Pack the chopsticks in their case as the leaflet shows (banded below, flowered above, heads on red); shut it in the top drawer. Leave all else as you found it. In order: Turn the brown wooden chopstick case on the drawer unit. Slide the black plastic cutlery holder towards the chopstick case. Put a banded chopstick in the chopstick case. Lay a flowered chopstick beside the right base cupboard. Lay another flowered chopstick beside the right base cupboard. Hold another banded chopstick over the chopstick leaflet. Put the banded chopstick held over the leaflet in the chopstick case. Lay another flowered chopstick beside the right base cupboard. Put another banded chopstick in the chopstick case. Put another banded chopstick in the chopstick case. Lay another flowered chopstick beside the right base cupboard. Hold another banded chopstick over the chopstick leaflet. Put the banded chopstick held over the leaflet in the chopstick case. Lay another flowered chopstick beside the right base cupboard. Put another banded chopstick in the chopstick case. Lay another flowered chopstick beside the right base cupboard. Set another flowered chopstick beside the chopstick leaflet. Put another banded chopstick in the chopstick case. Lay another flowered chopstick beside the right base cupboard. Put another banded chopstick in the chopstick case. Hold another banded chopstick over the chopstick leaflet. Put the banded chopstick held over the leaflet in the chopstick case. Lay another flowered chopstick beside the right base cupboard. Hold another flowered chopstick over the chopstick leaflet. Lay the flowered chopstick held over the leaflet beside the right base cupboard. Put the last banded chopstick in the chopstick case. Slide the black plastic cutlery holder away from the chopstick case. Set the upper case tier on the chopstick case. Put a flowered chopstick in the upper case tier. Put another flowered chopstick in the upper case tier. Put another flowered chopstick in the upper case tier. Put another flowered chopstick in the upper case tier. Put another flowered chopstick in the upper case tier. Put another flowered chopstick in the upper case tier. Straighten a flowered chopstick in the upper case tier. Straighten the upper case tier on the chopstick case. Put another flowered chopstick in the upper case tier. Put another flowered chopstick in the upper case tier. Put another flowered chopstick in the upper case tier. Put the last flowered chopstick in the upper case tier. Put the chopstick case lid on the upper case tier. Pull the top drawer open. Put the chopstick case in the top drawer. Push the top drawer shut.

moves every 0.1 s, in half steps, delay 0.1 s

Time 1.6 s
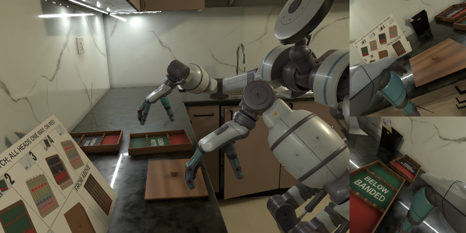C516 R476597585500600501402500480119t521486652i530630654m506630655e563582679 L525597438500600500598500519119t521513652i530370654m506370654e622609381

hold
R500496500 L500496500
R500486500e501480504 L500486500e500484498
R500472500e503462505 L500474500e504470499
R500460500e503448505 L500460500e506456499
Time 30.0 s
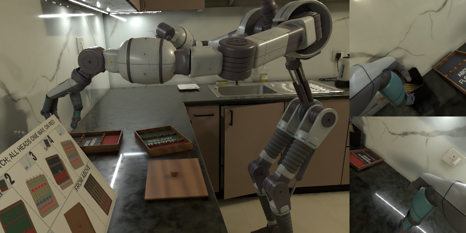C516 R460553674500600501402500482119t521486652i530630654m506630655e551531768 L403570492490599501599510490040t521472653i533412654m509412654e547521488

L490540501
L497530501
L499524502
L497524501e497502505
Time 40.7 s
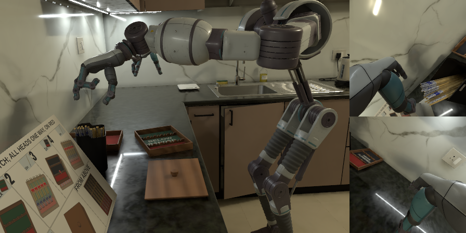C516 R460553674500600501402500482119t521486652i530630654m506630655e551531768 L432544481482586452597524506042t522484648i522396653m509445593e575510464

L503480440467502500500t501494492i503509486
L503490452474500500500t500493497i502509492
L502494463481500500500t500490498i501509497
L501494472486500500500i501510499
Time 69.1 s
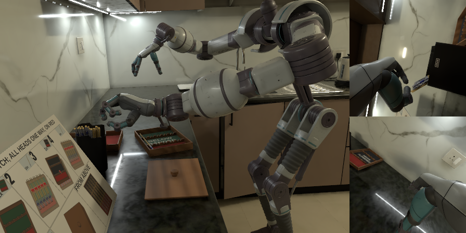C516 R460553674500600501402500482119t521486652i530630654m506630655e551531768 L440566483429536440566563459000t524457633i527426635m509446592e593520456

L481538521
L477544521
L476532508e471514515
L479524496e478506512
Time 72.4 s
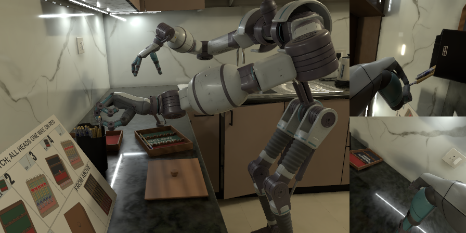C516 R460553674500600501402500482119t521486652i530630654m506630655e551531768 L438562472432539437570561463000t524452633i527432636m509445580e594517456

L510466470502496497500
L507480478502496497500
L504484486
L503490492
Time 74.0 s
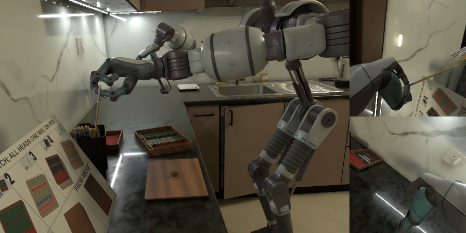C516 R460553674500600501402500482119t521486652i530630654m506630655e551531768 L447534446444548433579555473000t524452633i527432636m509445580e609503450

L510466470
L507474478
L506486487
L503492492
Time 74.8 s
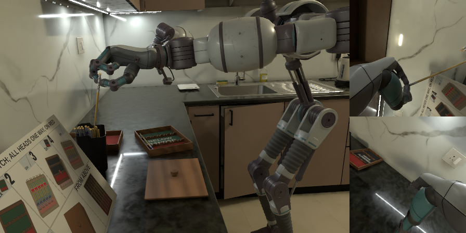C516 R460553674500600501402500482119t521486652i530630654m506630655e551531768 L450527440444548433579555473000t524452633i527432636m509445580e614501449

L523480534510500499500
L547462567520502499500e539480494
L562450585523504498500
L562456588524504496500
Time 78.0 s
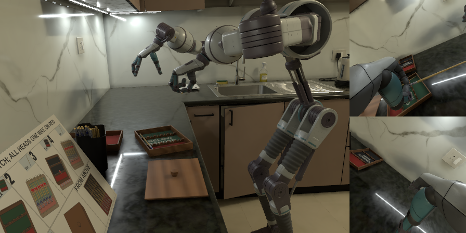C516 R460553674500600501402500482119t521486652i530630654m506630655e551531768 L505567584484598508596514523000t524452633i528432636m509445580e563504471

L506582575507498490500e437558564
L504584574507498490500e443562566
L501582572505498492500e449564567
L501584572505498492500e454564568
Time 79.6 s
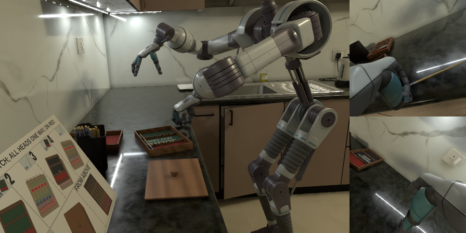C516 R460553674500600501402500482119t521486652i530630654m506630655e551531768 L506614615497599514596499527000t524452633i528432636m509445580e541537502

Lt500498499i500503498
Lt500499500i500501499
Lt500501500i500499500
hold
Lt500502500i500499500
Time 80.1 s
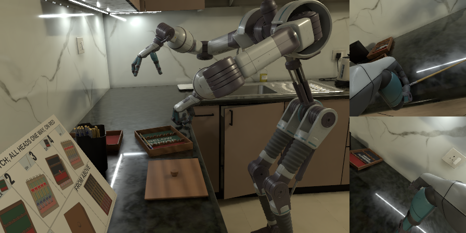C516 R460553674500600501402500482119t521486652i530630654m506630655e551531768 L507614615497599514596499527000t524452633i527431636m509445580e541537502

Lt500503500i500497500m500500502
Lt500506500i499494500m500501506
Lt500504500m500501509
Lm500501509
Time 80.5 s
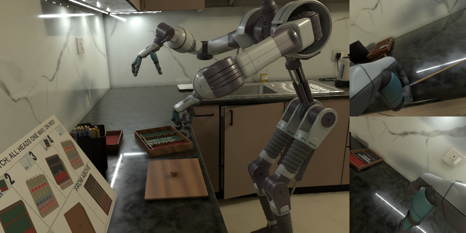C516 R460553674500600501402500482119t521486652i530630654m506630655e551531768 L507614615497599514596499527000t524455633i527428636m509445582e541537502

Lt500501500m500500506
L500496500m500500504
L500484500
L499470497
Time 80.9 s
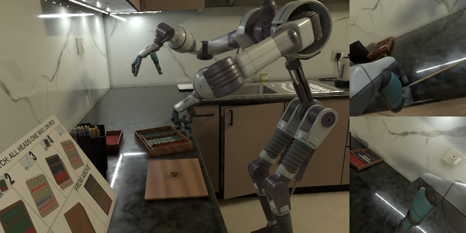C516 R460553674500600501402500482119t521486652i530630654m506630655e551531768 L507614615497599514596499527002t524458633i527425636m509446592e541537501

L498452496e495472492
L493442488499500502500e497462486
L481442464495502504500e506450468
L469450434490504505500e520444451
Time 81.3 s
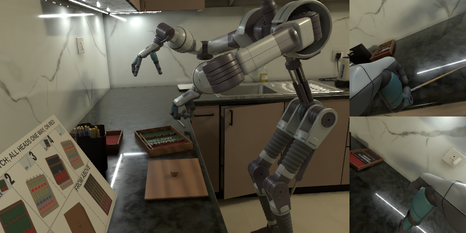C516 R460553674500600501402500482119t521486652i530630654m506630655e551531768 L506605614496599514596500527003t524459633i527425636m509446593e541532500

L461452417487504506500e529442440
L458454411487504506500e536442440
L458456411487506506500e540444442
L458454413487506506500e542448446
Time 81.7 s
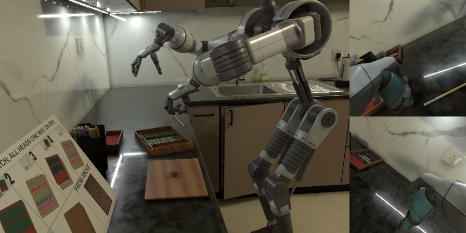C516 R460553674500600501402500482119t521486652i530630654m506630655e551531768 L498595598493600506597506524003t524459633i527425636m509446593e546520489

L458456413485504505500e542450451
L458456411484504506500e543454456
L458458411484504506500e543454456
L459458412485504505500e543458459
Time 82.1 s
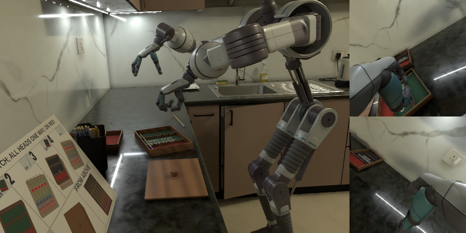C516 R460553674500600501402500482119t521486652i530630654m506630655e551531768 L489586580489599496597512519003t524459633i527425636m509446593e555509478

L458458413485504505500e543460463
L457458412485502505500e543464466
L458460411485502505500e543472471
L458460411482502505500e538472475
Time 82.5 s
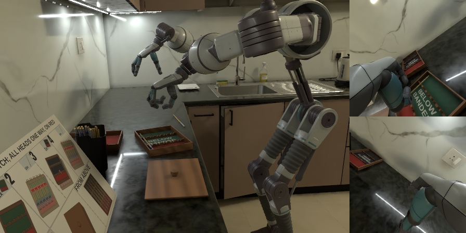C516 R460553674500600501402500482119t521486652i530630654m506630655e551531768 L481577561485598486597517515003t524459633i527425636m509446593e564501470

L458462411482502505500e537474476
L457460412483502504500e537474476
L457460412483502504500e535476480
L458464411483502504500e530480484
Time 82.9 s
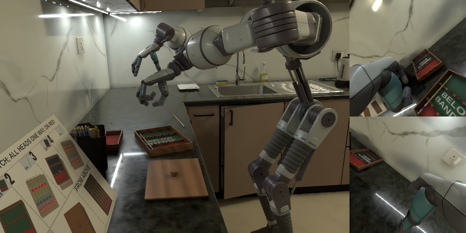C516 R460553674500600501402500482119t521486652i530630654m506630655e551531768 L471569542482595475597522511003t524459633i527425636m509446593e572496465

L458464411482502502500e526482486
L456464410482502502500e526484486
L455460411481502504500e520480491
L458466411482500502500
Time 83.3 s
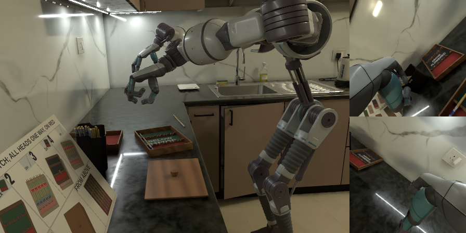C516 R460553674500600501402500482119t521486652i530630654m506630655e551531768 L462561523480591463597524507003t524459633i527425636m509446593e578492462

L458466411482500502500
L456466410482500502500
L456466410480500501500e506484499
L456468410481500500500e502482501
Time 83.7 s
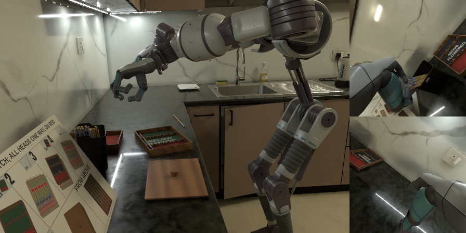C516 R460553674500600501402500482119t521486652i530630654m506630655e551531768 L453553504478585452596526503003t524459633i527425636m509446593e581489461

L455468411481500500500e499488502
L455470411481498500500e496494502
L454468409480498501500e491488506
L455468411481498500500
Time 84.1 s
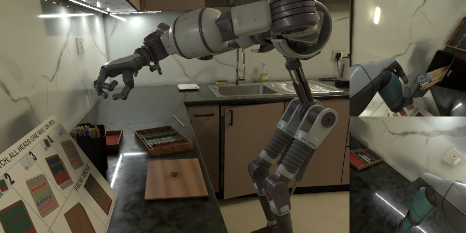C516 R460553674500600501402500482119t521486652i530630654m506630655e551531768 L444547484480578441597526500003t524459633i527425636m509446593e580487461

L462474423484498499500
L471484438487500499500
L479486455488500500500
L484490470
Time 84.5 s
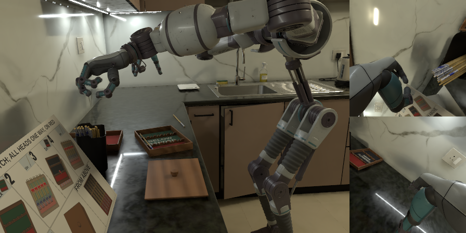C516 R460553674500600501402501482119t521486652i530630654m506630655e551531768 L436541468481571432597524499003t524459633i527425636m509446593e578485463

L490494482494500501500
L495496490
hold
hold
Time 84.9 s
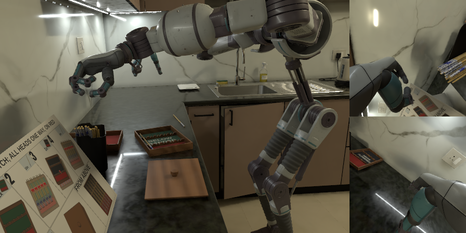C516 R460553674500600501402500482119t521486652i530630654m506630655e551531768 L433539463481568429597524498003t524459633i527425636m509446593e577485463

hold
L489522521503492492500e464492522
L476544544504484483500e427492546
L468554560503480481500e411496559
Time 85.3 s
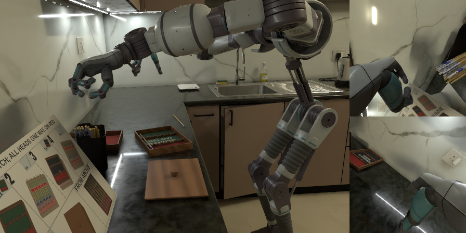C516 R460552674500600501402500482119t521486652i530630654m506630655e551531768 L433542465485570430598521501003t524459633i527425636m509446593e575485465

L469554559503480481500
L473542549504484483500
L482536539503488485500
L488524526501490491500
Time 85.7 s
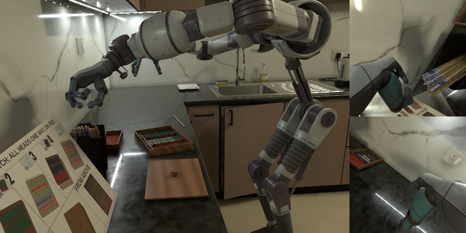C516 R459553674501600501402501482119t521486652i530630654m506630655e551531768 L427552476504572431599508514003t524459633i527425636m509446593e558485476

L491518521502492494500
L494512513
L495508508501498498500
hold
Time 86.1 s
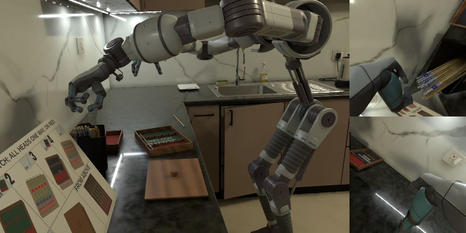C516 R460553674500600501402501482119t521486652i530630654m506630655e551531768 L426556480510572431598504518003t524459633i527425636m509446593e551487482

hold
hold
hold
L509508504498510511500t500498500i500502500
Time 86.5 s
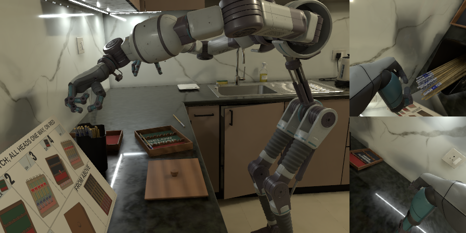C516 R460553674500600501402500482119t521486652i530630654m506630655e551531768 L426556480510572432598504519003t524459633i527425636m509446593e551487483

L519518508495520523500t500498499i500502499
L526526507493526529500t501496498i501504498m500500497e559516445
L526526507493526529500t500501500i500501500m499500500e555518452
L525526509493526529500t500499500i500502500m500500499e555524455
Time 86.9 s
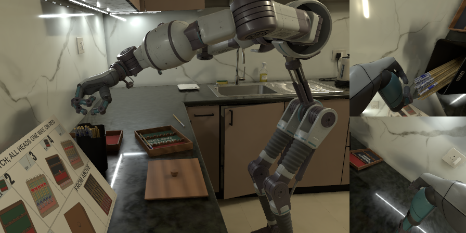C516 R460553674500600501402500482119t521486652i530630654m506630655e551531768 L428559481490570429598519505000t525456632i527428635m509446591e558489475

L524528511493526529500t500498500i500502500m500500497
L524528511495526530500t500501501i500501500m500500501
L523530508495526530500t500500501i500499501
L524528506493526529500
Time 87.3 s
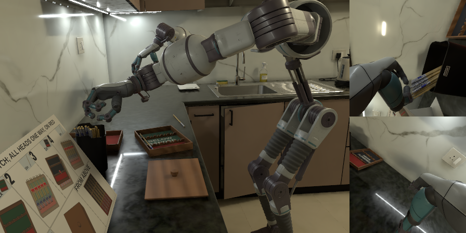C516 R460553674500600501402500482119t521486652i530630654m506630655e551531768 L432564483464562430591539487000t524456633i527429635m509446591e570495467

L523528508493526529500i500499500
L523528508493526529500e547544476
L522530507493526529500e538542482
L517530504494524527500e533540486
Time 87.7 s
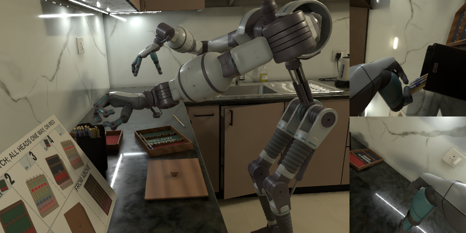C516 R460553674500600501402500482119t521486652i530630654m506630655e551531768 L436569485441549436578555470000t524456633i527428635m508446593e579505461

L510528499495520523500e522536493
L498522492497514515500
L488518485
L482516484
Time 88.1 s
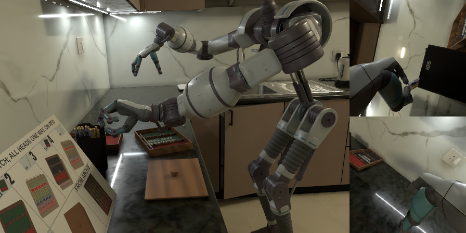C516 R460553674500600501402500482119t521486652i530630654m506630655e551531768 L436573485428539443566564460000t524456633i527428635m508446593e584511459

L482512484
L488508490
hold
hold
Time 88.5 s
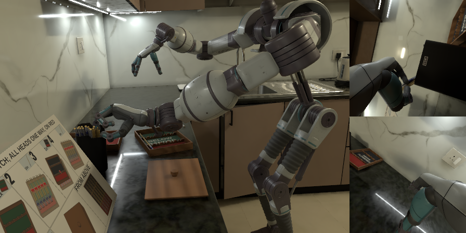C516 R460553674500600501402500482119t521486652i530630654m506630655e551531768 L433576482427539443566564460000t524456633i527428635m508446593e582513460

hold
hold
Lt500498500i500501500
Lt500495500i501505500
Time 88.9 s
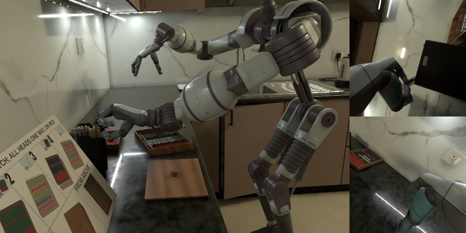C516 R460553674500600501402500482119t521486652i530630654m506630655e551531768 L434576482428539443566564460000t524456633i527428635m508446593e582513460

Li500505500
Lt499495500i500505500
Lt500499500i500501500
Lt500499499i500502499m500500499
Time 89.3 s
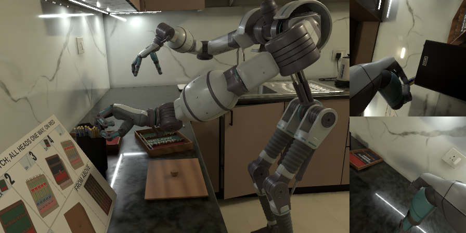C516 R460553674500600501402500482119t521486652i530630654m506630655e551531768 L434576482428539443566564460000t524451634i527432636m508446593e582513460

Lt501497498i501503498m500500496
hold
Lm500500496
Lm500500496
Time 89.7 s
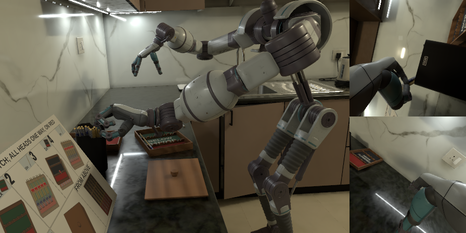C516 R460553674500600501402500482119t521486652i530630654m506630655e551531768 L434576482428539443566564460000t524451633i528433635m508446589e582513460

L501498498m500500496
L503492492m500500496
L506486487i500503499m500500496
L508480481
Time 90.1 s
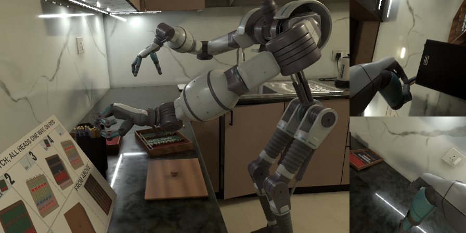C516 R460553674500600501402500482119t521486652i530630654m506630655e551531768 L434575481428539443566564460000t525451633i528433635m509446584e583513460

L509478479m500499497
L510468470499498497500e519478489
L511460462500496496500e526470486
L513448454502494494500e531466485
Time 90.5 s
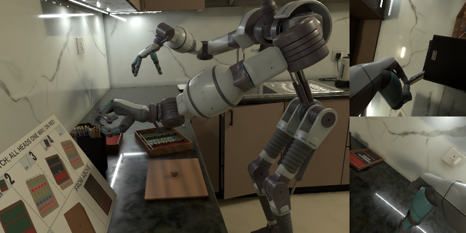C516 R460553674500600501402501482119t521486652i530630654m506630655e551531768 L436569476428539442567563460000t524451633i528433635m509445581e587510458

L517448449503492492500
L515452455502494494500
L511466464502496494500
L506474476502496497500
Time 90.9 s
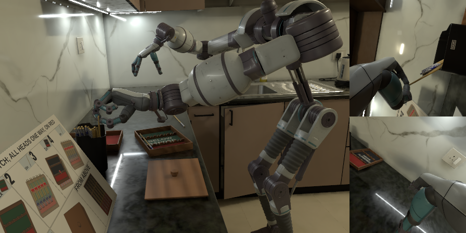C516 R460553674500600501402500482119t521486652i530630654m506630655e551531768 L439559466433543440571560464000t524451633i528433635m509445581e594504455

L503480481
L503488488501498498500
L503492492
hold
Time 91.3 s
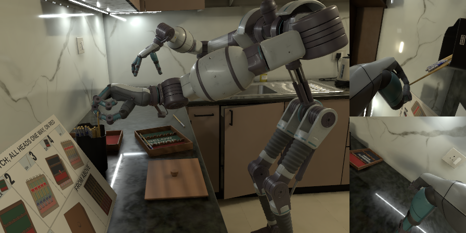C516 R460553674500600501402500482119t521486652i530630654m506630655e551531768 L440556463435545439573559466000t524451633i528433635m509445581e597502454

hold
hold
L505472474500496496500e512480496
L514444449501492491500e527466491
L518424435503492492500e538460489
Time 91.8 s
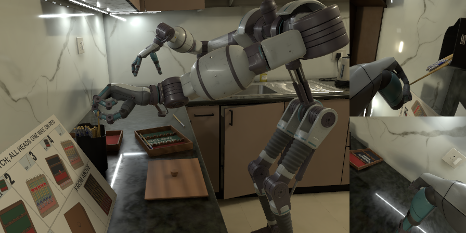C516 R460553674500600501402501482119t521486652i530630654m506630655e551531768 L440555461436546438574559467000t525451633i528433635m509445581e598501453

L521434438504492491500
L517428437502494494500
L516436439500496496500
L515444448501498498500
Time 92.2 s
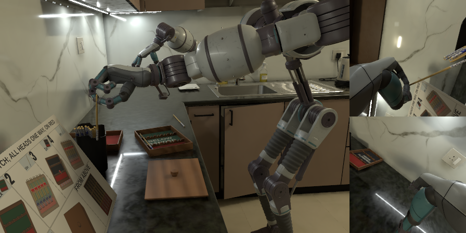C516 R460553674500600501402500482119t521486652i530630654m506630655e551531768 L445539447442550436579555471000t524451633i528433635m509445581e606494451

L513454458
L510466470e514486497
L506476476
L503486485t500498499i501504498
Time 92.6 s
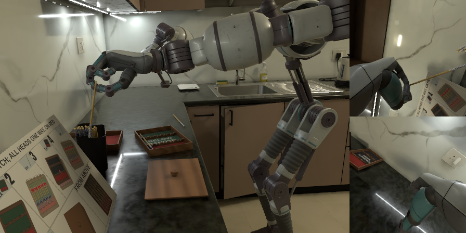C516 R460553674500600501402500482119t521486652i530630654m506630655e551531768 L447530438443551436579554472000t525451633i528433635m509445581e611491450

L501488491
hold
hold
hold
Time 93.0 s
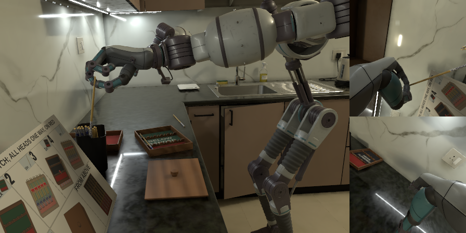C516 R460553674500600501402500482119t521486652i530630654m506630655e551531768 L448527436443551436579554472000t524451633i528434635m509445581e612491450

L524500537510502499500
L548500574520504499500
L562498592523504498500
L559500593523502498500e545502493
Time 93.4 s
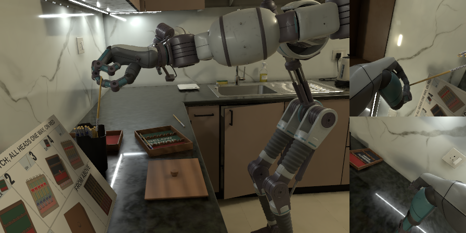C516 R459553674500600501402501482119t521486652i530630654m506630655e551531768 L452528443442555440579556475000t524451633i528434635m509445581e617491449

L554506592524502496500e539502494
L549510594524502496500e531504496
L549516594525502495500e527506496
L548514595525502495500e520502499
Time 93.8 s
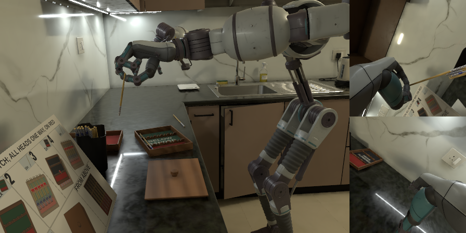C516 R460553674500600501402501482119t521486652i530630654m506630655e551531768 L464529463442565451580558483000t524451633i528434635m509445581e625492448

L548516595523502494500
L544520598523502491500
L540524597523500491500
L537524598523500491500
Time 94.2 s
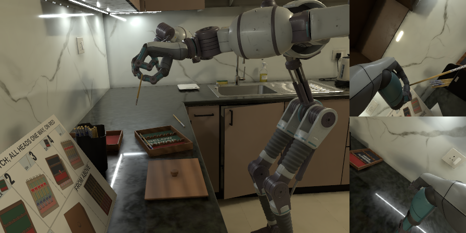C516 R460553674500600501402500482119t521486652i530630654m506630655e551531768 L474533483445574463582557491000t524451633i528434635m509445581e628493448

L535530597521500490500e478492500
L533532596521500490500e472486503
L531532596519500489500e461486506
L529534595519498489500e456488505
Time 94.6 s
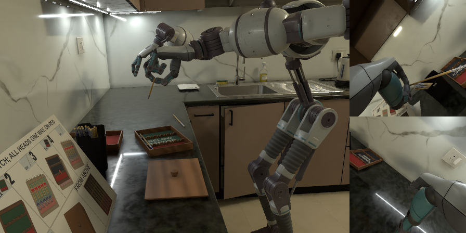C516 R460553674500600501402501482119t521486652i530630654m506630655e551531768 L481539504450583475585552500000t524451633i528434635m509445581e624492448

L526538596518498488500e444488509
L523540596518498488500e435486513
L522542595518498488500e431488515
L522546595516498486500e424494518
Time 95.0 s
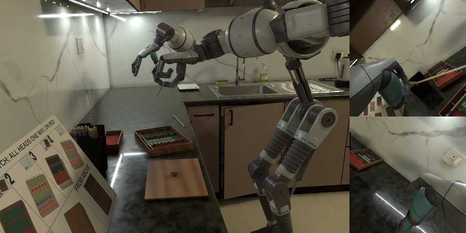C516 R460553674500600501402500482119t521486652i530630654m506630655e551531768 L488547524456589485589545507000t524451633i528434635m509445581e613489450

L519546596516498486500e414494526
L517550595514498485500e410494528
L513550594513496487500e404500533
L511552593511496486500e401506538
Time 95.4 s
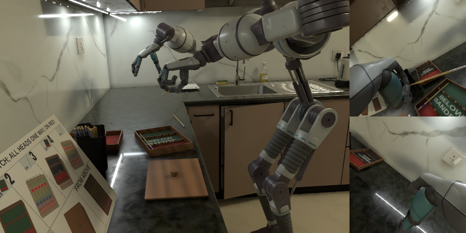C516 R460553674500600501402501482119t521486652i530630654m506630655e551531768 L492557544465594495593535514000t524451633i528434635m509445581e596488454

L511554593511496486500e399508546
L510556592511498486500e402516551
L507556593510498488500e403518554
L505558591509496487500e402526563
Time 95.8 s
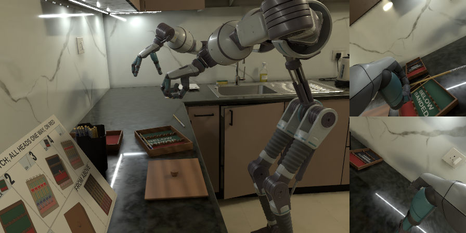C516 R460553674500600501402501482119t521486652i530630654m506630655e551531768 L495568564474597502595525519000t524451633i528434635m509445581e575490464

L506562590507496485500e407530563
L502558589508496488500e413534568
L503566588506496487500e418542568
L499562590506498487500e423544574
